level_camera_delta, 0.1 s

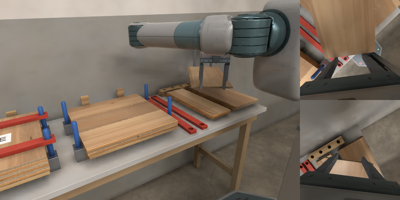R 342 335 1358, 1 100 4, 99 0 -12, 96. L 293 339 946, 0 100 -5, 99 0 -12, 97. Base. Camera 524, -1 39 92, 100 2 0

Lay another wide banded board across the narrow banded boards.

R498500487495499500499 L503496512505499500499 B503510513
